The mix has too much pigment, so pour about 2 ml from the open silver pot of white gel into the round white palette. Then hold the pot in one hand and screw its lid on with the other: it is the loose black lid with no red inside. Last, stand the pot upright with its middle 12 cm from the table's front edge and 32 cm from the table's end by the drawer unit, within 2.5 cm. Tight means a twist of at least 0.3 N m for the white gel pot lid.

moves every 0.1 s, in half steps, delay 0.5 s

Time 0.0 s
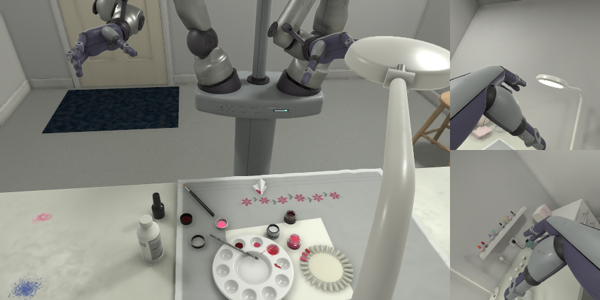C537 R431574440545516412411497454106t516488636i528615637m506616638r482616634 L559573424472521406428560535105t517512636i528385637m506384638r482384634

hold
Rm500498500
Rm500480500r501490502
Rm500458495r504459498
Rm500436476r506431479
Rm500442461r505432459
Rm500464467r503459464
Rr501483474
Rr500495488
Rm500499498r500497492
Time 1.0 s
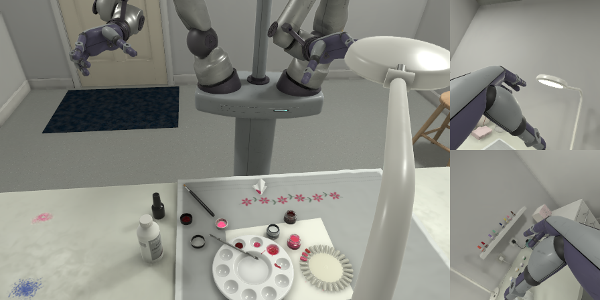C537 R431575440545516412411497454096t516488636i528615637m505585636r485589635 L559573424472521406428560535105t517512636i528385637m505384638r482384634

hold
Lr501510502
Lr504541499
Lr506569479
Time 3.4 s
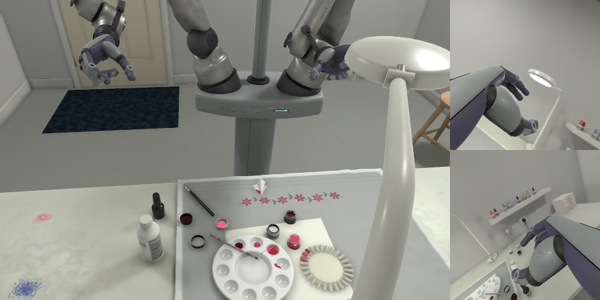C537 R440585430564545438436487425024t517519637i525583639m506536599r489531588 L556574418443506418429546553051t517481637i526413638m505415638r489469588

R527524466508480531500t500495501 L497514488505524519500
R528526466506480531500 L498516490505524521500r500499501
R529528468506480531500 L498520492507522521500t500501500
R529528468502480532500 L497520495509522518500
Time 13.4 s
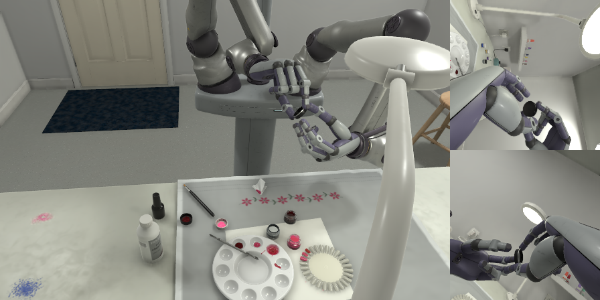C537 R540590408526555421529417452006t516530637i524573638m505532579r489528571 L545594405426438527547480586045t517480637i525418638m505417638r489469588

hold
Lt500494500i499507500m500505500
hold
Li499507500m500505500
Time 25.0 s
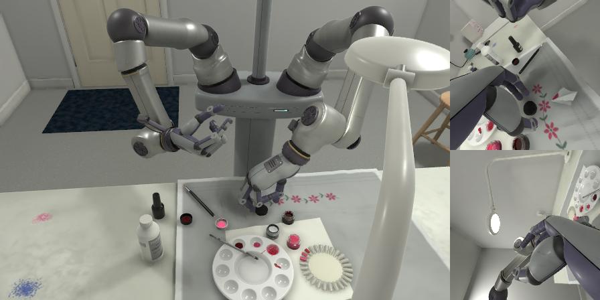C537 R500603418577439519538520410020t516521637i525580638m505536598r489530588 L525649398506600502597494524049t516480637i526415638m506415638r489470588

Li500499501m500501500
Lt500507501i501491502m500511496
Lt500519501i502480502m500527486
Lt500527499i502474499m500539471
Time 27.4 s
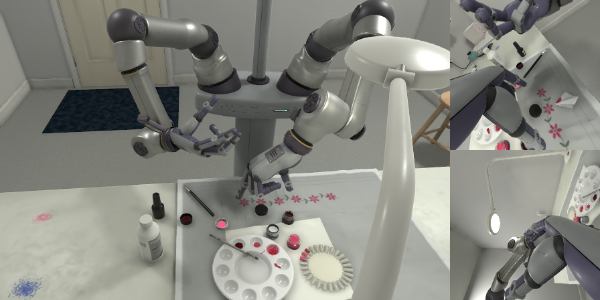C537 R500603418577439519538520410106t516487635i528615637m506615638r489530588 L525643398506600502597494524071t516513636i528386637m506464599r489470588

Rt500509501i499493501m500496500 L501496498499502502500t500492501i499504501
Rt500515501i499487501m500490500 L501494496497504505500t500486501i499509501
Rt500516501i499486501m500488500 L504492493494506508500t500485501i499513501
Rt500513500i499488500m500488500 L504488491491508513500t500488500i499511500
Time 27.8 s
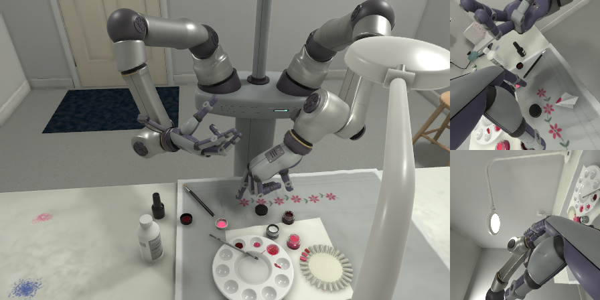C537 R500603418577439519538520410106t516487635i528615637m505616638r489530588 L525643398506600502597494524071t516513636i528386637m506464599r489470588

Rt500514500i499489500m500488500 L507484488486510516500t500488500i499510499
Rt500514500i499489500m500488500 L509482485484512519500t500487500i499509499
Rt500512500i499489500m500488500 L508482482480512520500t500486500i499510500
Rt500504500i499490500m500488500 L506486482477512516500t500489500i499512500
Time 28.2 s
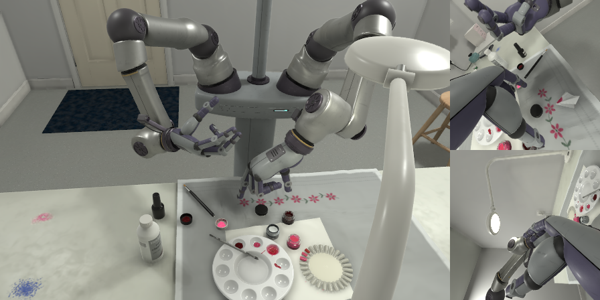C537 R500603418577439519538520410098t516496636i528608638m505612638r489530588 L525643397504600501597496523061t516505637i528390639m505464599r489470588

Rt500502500i500495500m500495500 L510488481474510513500t500498500i499512500
Rt500502500i500497500m500495500 L509490479472508511500t500499500i499505500
Rt500501500i500498500m500499500 L507494480471508509500t500499500i500504500
Rt501505499i500495499m500496499r500499497 L505498480470506505500
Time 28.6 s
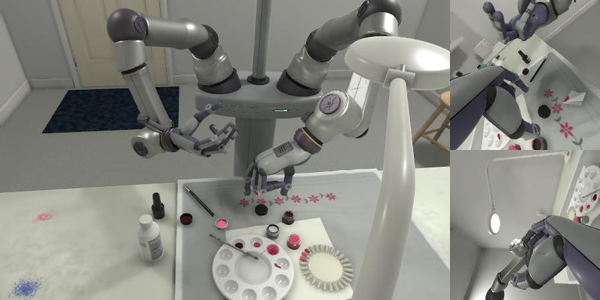C537 R500603418577439519538520410065t516513637i526593638m506596638r489530588 L526639394493599491598509515038t516489637i527405638m505464599r489470588

R500498500t501500500i500499500m500499500r500501500 L505500480468506502500i499505499m500500499
R500498500500500498500i500501500m500498500r500500501 L505502480468504498500t500499500i500501500
L505506480469502493500
Rt499500500 L503512481469502491500
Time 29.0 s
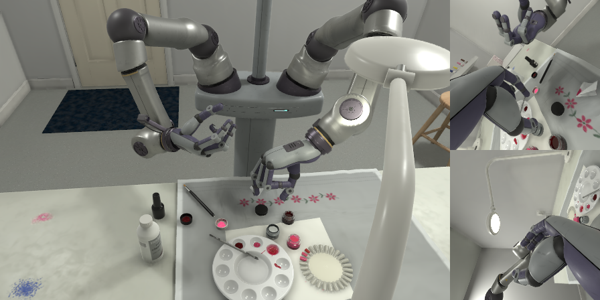C537 R500603418577439519538520410050t516519637i525584638m505586638r489530588 L527636389481595474598521505023t516481637i525418638m505464599r489470588

L502520485473502490500
L505526486479502491500
L503526489483502492500
L500526492488500495500
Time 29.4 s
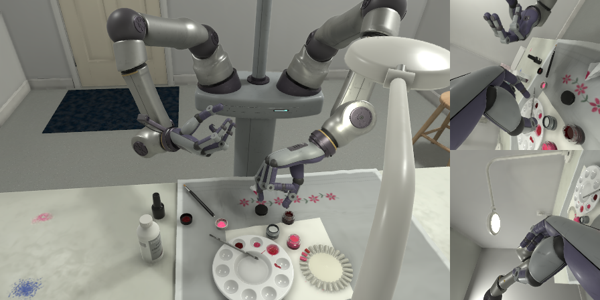C537 R500603418576439519538519410046t517521636i525582638m505583638r489531588 L528636384477586455597524496020t516479637i525421638m505464598r489470588

L499522496495500497500
L501516498498500499500
L502510500
hold
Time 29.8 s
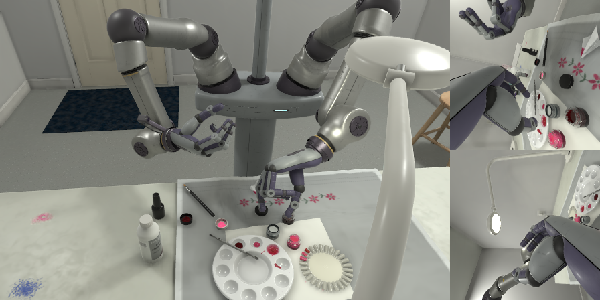C537 R500603418576438519538519410046t516520636i525583638m506582638r489530589 L529639380481577439598517490020t516479637i525420638m506464598r489470588

hold
hold
L498504500500504500500
L498512500500508500500
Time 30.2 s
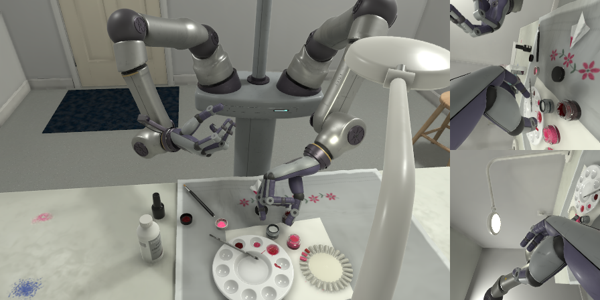C537 R500603418576438519538519410046t516520636i525583638m506582638r489530589 L530644379483574435598514489020t516479637i525420638m505464598r489470588

L498524499502510500500
L498530499502510500500
L500532500500508500500
L500528500
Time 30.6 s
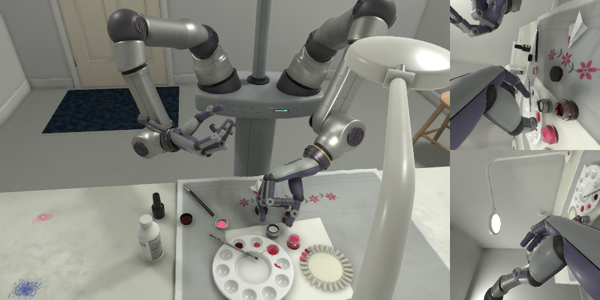C537 R500603418576438519538519410046t516520636i525583638m505582638r489530589 L530645379483574435598513489020t516479637i525420638m506464598r489470588

L498522500500502500500
L500512500
L500506500
hold
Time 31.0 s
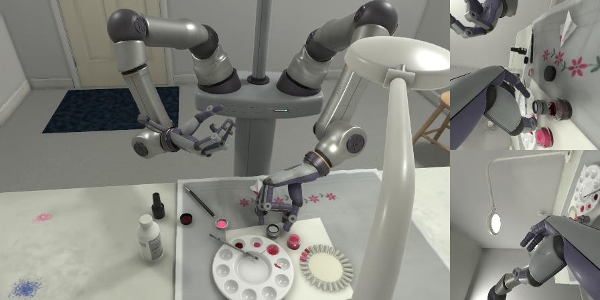C537 R500603418576438519538519410046t516520636i525583638m505582638r489530589 L529649379479574437598513483020t516479637i525420638m505464598r489470588

hold
hold
Lt500495500i499505500
hold
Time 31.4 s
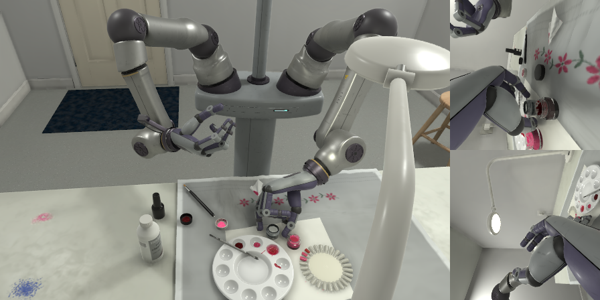C537 R500603418576438519538519410046t516520636i525583638m506582638r489530589 L529654379477574437597513480020t516479637i525420638m505464598r489470588

Lt500495500i499505500
Lt500495500i499505500
Lt500495500i499505500
Lt500495500i499505500
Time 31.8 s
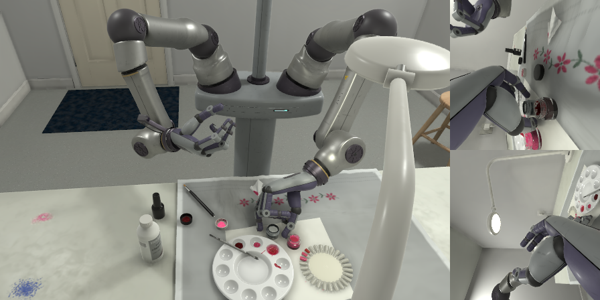C537 R500603418576438519538519410046t516520636i525583638m505582638r489530589 L529654379477574437597513481020t516479637i525420638m505464598r489470588

Lt500498499i500503499
Lt501493498i500508497m500501498r500500498
Lt501488497i499512496m500502495r500502495
Lt501487497i499513496m500502495
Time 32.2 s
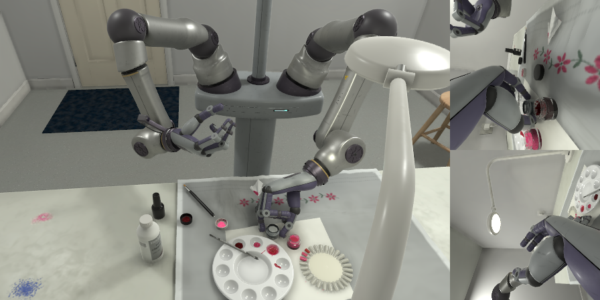C537 R500603418576438519538519410046t516520636i525583638m506582638r489530589 L529654379477574437597513481012t517473637i524426638m505464598r489470588

Lt501487497m500502495r500501495
Lt502487497m500502495r500501495
Lm500502495r500501495
Lm500502495r500501495
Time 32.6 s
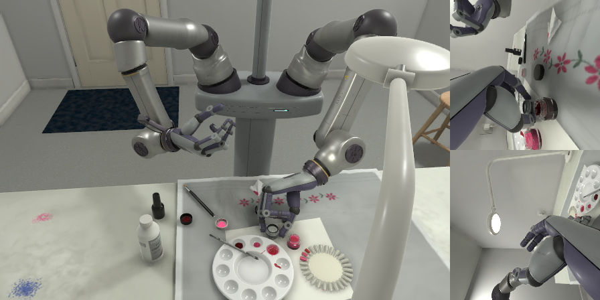C537 R500603418576438519538519410046t516520636i525583638m505582638r489530589 L529654379477574437597513481009t516472637i524428638m505464598r489470588

L500498500m500501495r500501495
L500496500t503487497m500501495r500501495
L500488500m500501495r500500495
L500476500
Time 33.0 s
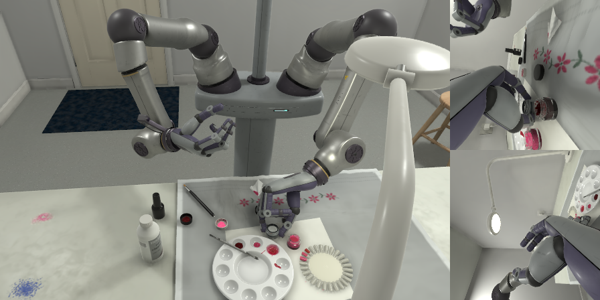C537 R500603418576438519538519410046t516520636i525583638m505582638r489530589 L529654379477574437597513481006t515470636i524429638m506467591r489471581

L500468498502498501500m500500497r500499497
L497464495505494503500
L493466489507490504500m500499498
L489470482510484508500
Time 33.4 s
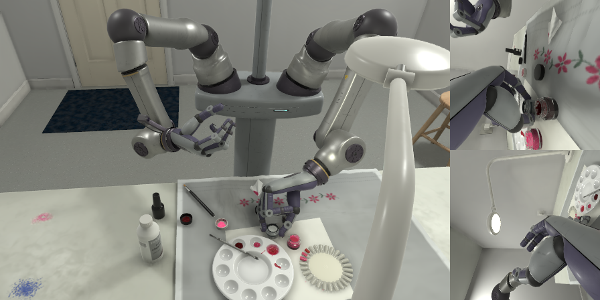C537 R500603418576438519538519410046t516520636i525583638m505582638r489530589 L529654379477574437597513481005t515470637i524429638m505469585r489473575

L488480478515478509500
L486490477517476510500
L485496473518474512500
L485496473518472514500
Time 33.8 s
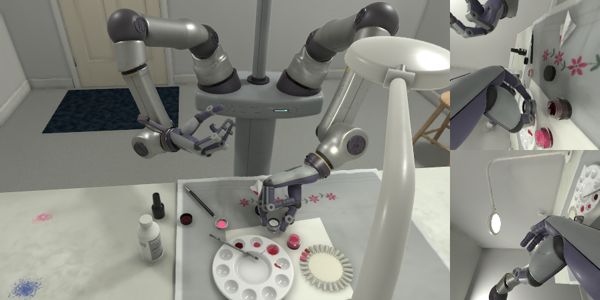C537 R500603418576438519538519410046t516520636i525583638m506582638r489530589 L529647378478575438597514483005t516470637i524429638m505469581r489472571

L485498473518472514500
L485500475519474516500
L487500474519474516500
L487502472519474516500
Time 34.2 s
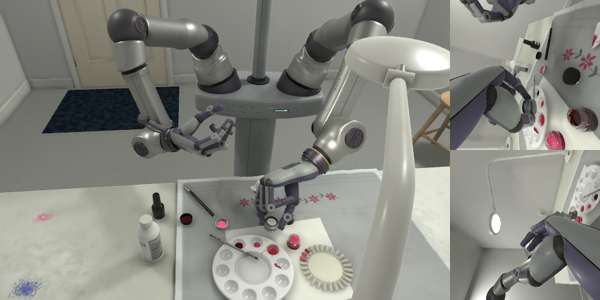C537 R500603418576438519538519410046t516520636i525583638m505582638r489530589 L526643374482580443598521499005t516470637i524429638m506468580r489472570

L487504472519476516500
L487506474519476516500
L490506476517474516500
L488508476517474516500
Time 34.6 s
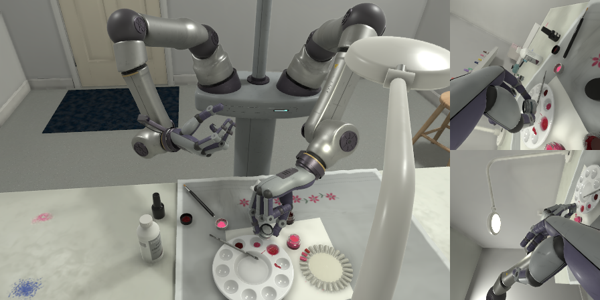C537 R500603418576438519538519410046t516520636i525583638m506582638r489530589 L523643369483586452593531522005t516470637i524429638m505468580r489472570

L489510474519476516500
L489510474517476518500
L492510477515478517500
L491510482514480515500
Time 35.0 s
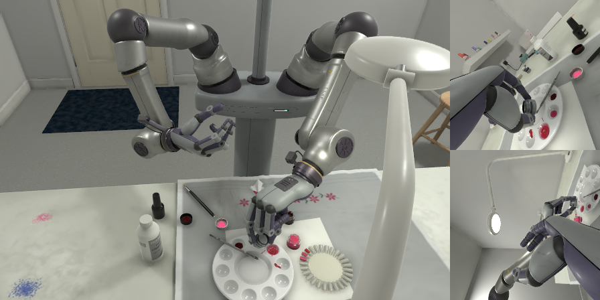C537 R500603418576438519538519410046t516520636i525583638m506582638r489530589 L520644364481590462582536544005t516470637i524429638m506468580r489472570

L494508485511484512500
L495504489506490509500
L498502492
L500502498500498500500
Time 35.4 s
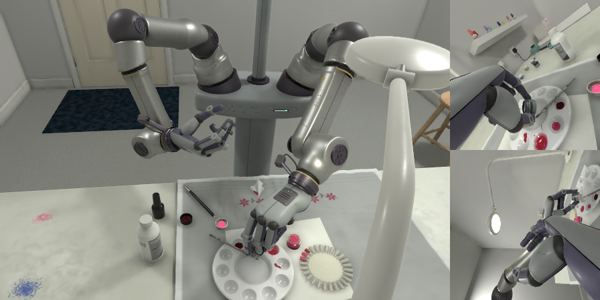C537 R500603418576438519538519410046t516520636i525583638m506582638r489530589 L517646359475592470567539563005t516470637i524429638m505468580r489472570

hold
L498498500500500500500
L500500500t504487497i499513496m500500499
hold
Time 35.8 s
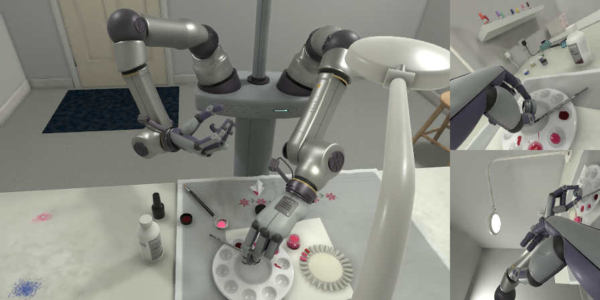C537 R500603418576438519538519410046t516520636i525583638m505582638r489530589 L515648356469592475555538574005t516470637i524429638m506468580r489472570

hold
hold
hold
hold
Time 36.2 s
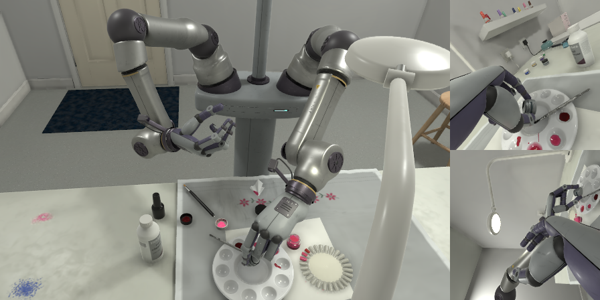C537 R500603418576438519538519410046t516520636i525583638m505582638r489530589 L515648355469592475554538575005t516470637i524429638m506468580r489472570

hold
hold
hold
L500500500503500503500
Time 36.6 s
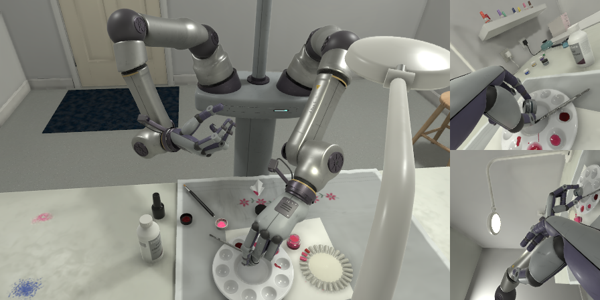C537 R500603418576438519538519410046t516520636i525583638m505582638r489530589 L515648355469592475555538575005t517471637i524429638m506468579r489472570

L501500498504500507500
L505500497505500513500
L505498497507498519500
L508498498510498522500
